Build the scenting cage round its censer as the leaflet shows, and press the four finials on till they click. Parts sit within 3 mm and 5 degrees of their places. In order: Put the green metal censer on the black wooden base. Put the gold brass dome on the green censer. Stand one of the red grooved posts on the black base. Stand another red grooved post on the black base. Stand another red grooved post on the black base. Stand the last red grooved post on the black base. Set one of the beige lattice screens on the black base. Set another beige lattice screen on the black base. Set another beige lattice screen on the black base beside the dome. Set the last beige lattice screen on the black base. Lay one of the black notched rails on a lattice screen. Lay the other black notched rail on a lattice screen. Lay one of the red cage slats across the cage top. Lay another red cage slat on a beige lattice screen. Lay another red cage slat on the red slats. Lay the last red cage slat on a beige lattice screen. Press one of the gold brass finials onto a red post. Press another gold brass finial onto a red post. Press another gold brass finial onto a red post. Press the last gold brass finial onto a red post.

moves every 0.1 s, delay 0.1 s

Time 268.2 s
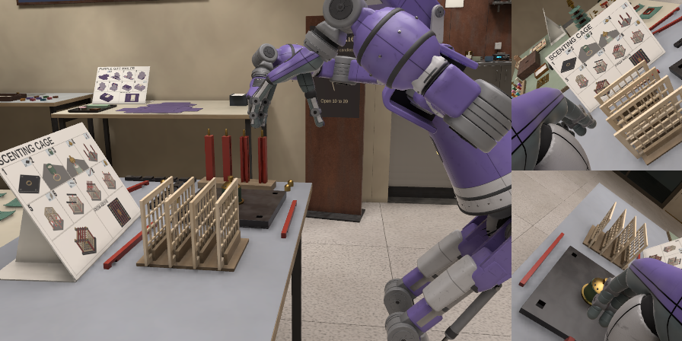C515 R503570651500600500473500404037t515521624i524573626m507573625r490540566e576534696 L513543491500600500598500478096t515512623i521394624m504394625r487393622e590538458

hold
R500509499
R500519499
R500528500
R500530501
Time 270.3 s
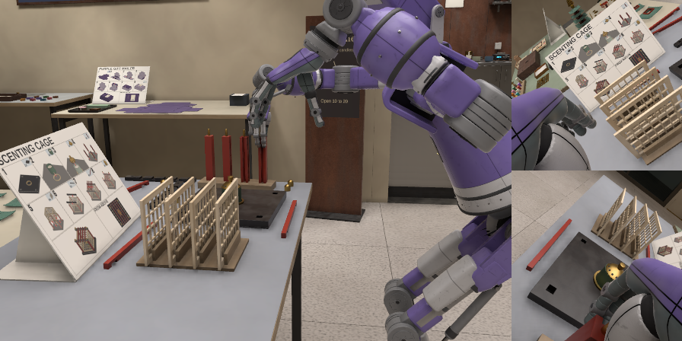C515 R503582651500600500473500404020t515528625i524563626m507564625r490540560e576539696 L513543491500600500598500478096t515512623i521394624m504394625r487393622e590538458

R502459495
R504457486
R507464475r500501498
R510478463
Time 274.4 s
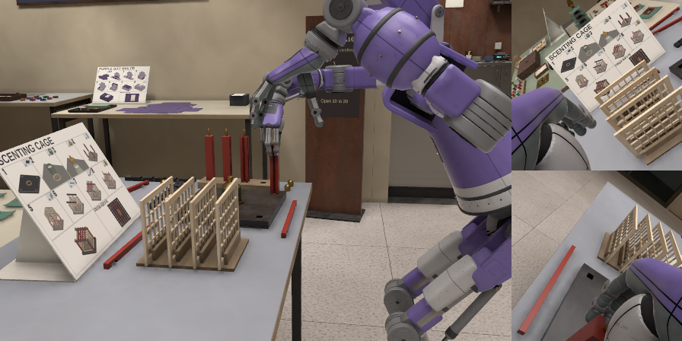C515 R512586619500600501473501404035t515522625i524572626m506571625r490541560e570541691 L513543491500600500598500478096t515512623i521394624m504394625r487393622e590538458

Rm500502500r500499505
Rr500499504
Ri500500499r500499503
hold
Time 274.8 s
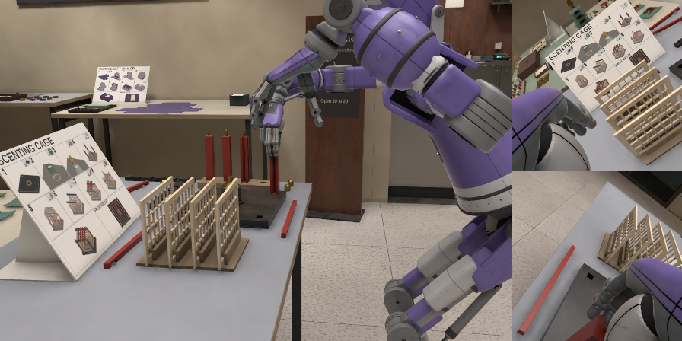C515 R512586619500600501473500404037t515521625i524573625m506573625r490540566e570541692 L513543491500600500598500478096t515512623i521394624m504394625r487393622e590538458

hold
R500498500
R500490500e499491500
R500480500
R500471500
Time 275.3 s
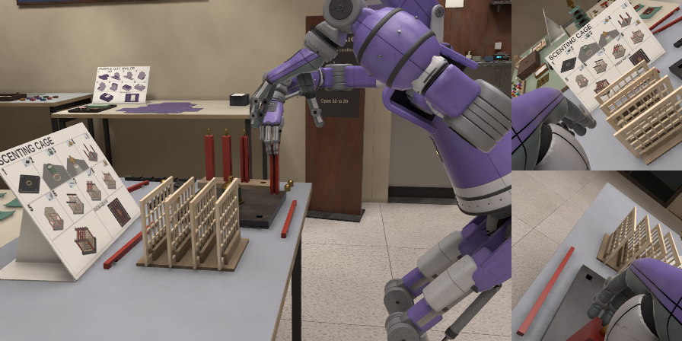C515 R512580619499600501473500404037t515520625i524573625m506573625r490540566e570538692 L513544491500600500598500478096t515512623i521394624m504394625r487393622e590538458

R499466502
R494469509
R488474518
R479484530
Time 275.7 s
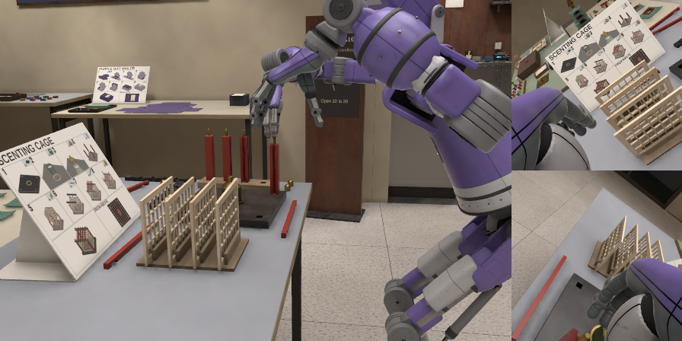C515 R509570622499600501473500404037t515520625i524573625m506573625r490540566e570534691 L513543491500600500598500478096t515512623i521394624m504394625r487393622e590538458

R473494540
R470502544e498499498
R470504545500500500500
R469503545500500500500
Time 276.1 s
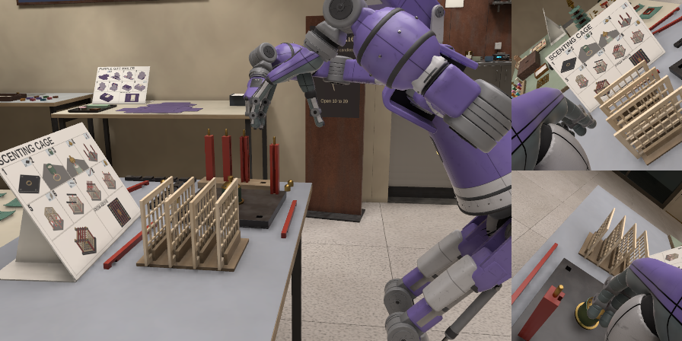C515 R497569642500600500473500404037t515520625i524573625m506573625r490540566e569533691 L513543491500600500598500478096t515512623i521394624m504394625r487393622e590538458

R472503542
R478503533
R485502522
R492501511
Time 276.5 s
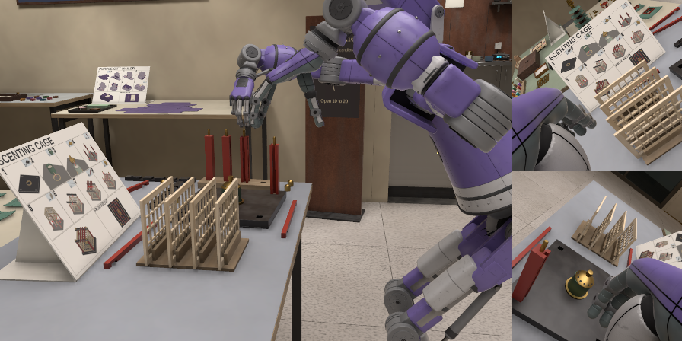C515 R490570654500600499473499404037t515520625i524573625m506573625r490540566e564534686 L513543491500600500598500478096t515512623i521394624m504394625r487393622e590538458

hold
hold
hold
R500509500
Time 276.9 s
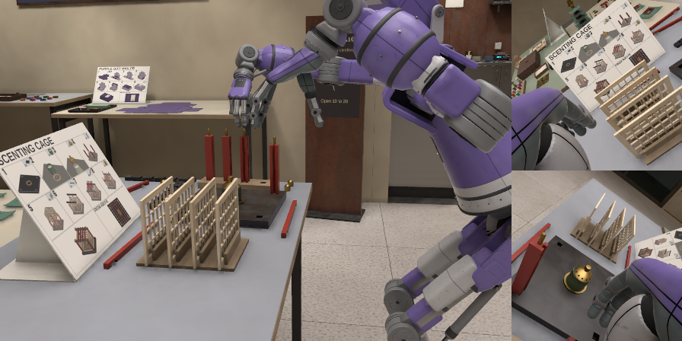C515 R489570655500600500473500404037t515520625i524573625m506573625r490540566e563534686 L513543491500600500598500478096t515512623i521394624m504394625r487393622e590538458

R500519500
R500527501
R500529501
R500527500e501509501
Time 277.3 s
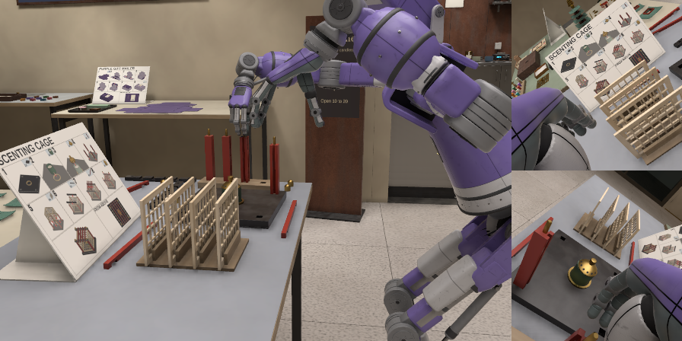C515 R489581655500600500473500404037t515520625i524573625m506573625r490540566e564538686 L513543491500600500598500478096t515512623i521394624m504394625r487393622e590538458

R500524500t500504499i500498500m500498500
R500514500t500506499i500496500m500495500
R500507500t500505500
Rt500503500i500496500m500495500
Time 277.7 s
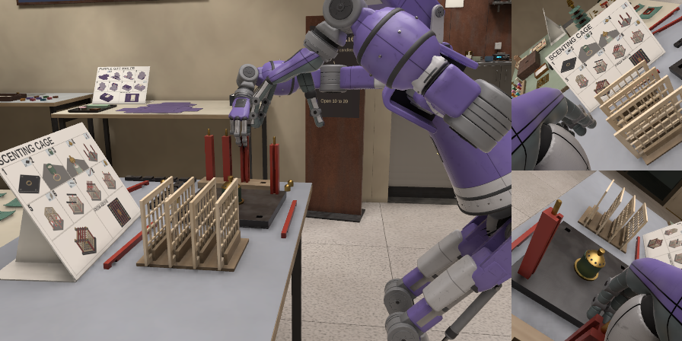C515 R489586655500600500473500404028t515526624i524569625m506568625r490540566e564540687 L513543491500600500598500478096t515512623i521394624m504394625r487393622e590538458

Rt500503500i500496500m500495500
Rt500504500i500496500m500495500
Ri500496500m500495500
Rt500499500i500496500m501500500
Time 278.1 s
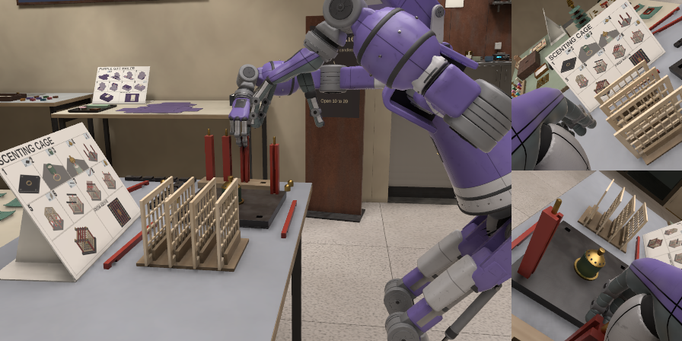C515 R489586655500600500473500404022t515527625i524565625m506564626r490540566e564541686 L513543491500600500598500478096t515512623i521394624m504394625r487393622e590538458

Ri500496501m500501500
Rt500503499i499500500m500498499
Rt501509498i499499499m500495498r500501498
R500499500r500500497
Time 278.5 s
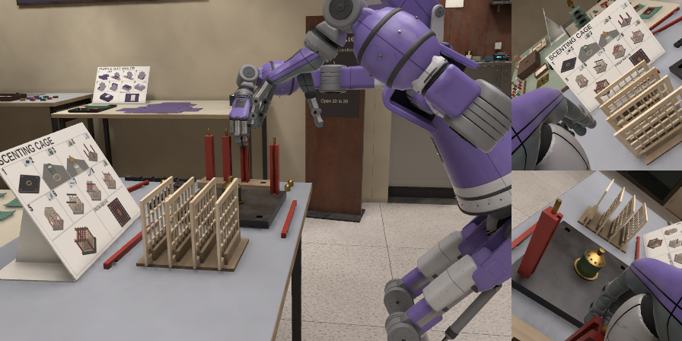C515 R489586655500600500473500404021t515528624i523564625m506563625r490540565e564541686 L513543491500600500598500478096t515512623i521394624m504394625r487393622e590538458

R500492500m500496499r500500497
R500481500t500507499r500500497
R500469499i500497499r500500497
R500461497r500500497
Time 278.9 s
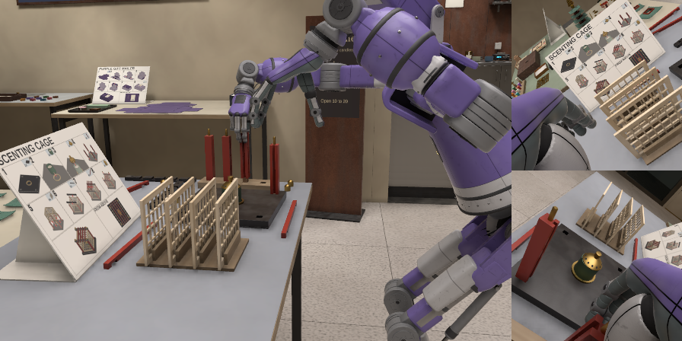C515 R489577655500600500473500404020t516528624i524564625m507563626r490540560e564538686 L513543491500600500598500478096t515512623i521394624m504394625r487393622e590538458

R500460488500501500500
R500465479e494481495
R500480468r500501499
R499491463500501500500
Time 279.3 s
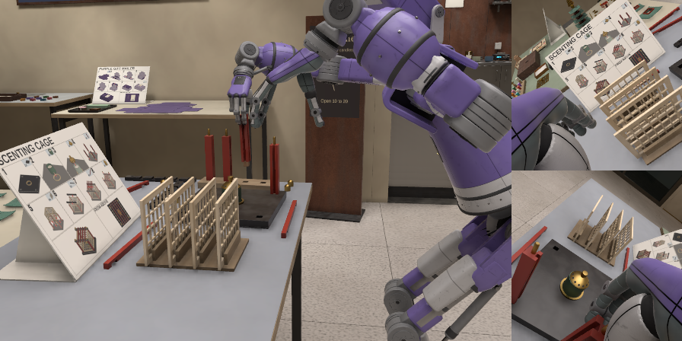C515 R488565645500600500472500404020t516528624i524564625m507563626r490541559e562531685 L513543491500600500598500478096t515512623i521394624m504394625r487393622e590538458

R500501466
R500503476500501500500
R500503488
hold
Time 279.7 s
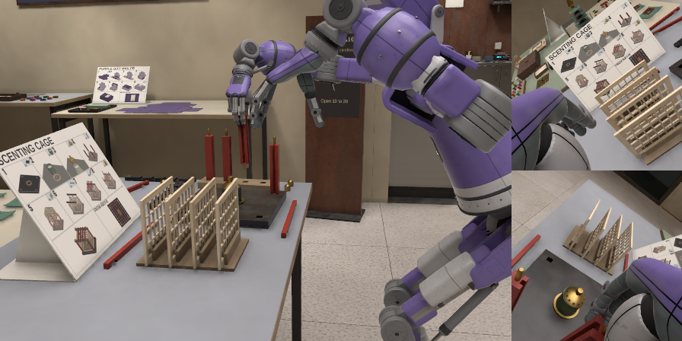C515 R488566637500600500471500404020t516528625i524564625m507563626r490541558e560532683 L513543491500600500598500478096t515512623i521394624m504394625r487393622e590538458

R500501500
R500500500
B501500500
B509502502
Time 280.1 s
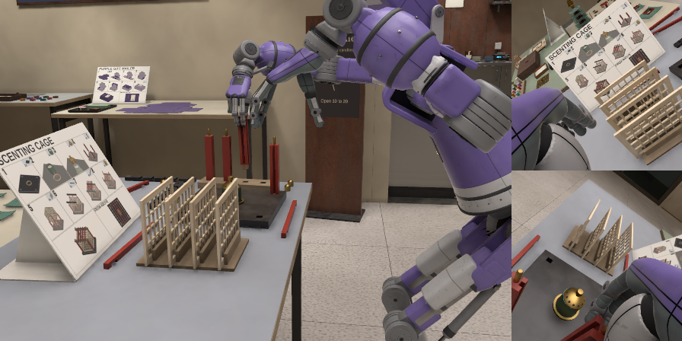C515 R488566637500600500471500404020t516528625i524564625m507563626r490541558e560532683 L513543491500600500598500478096t515512623i521394624m504394625r487393622e590538458

B524505506
B540509509
B549511511
B549511511
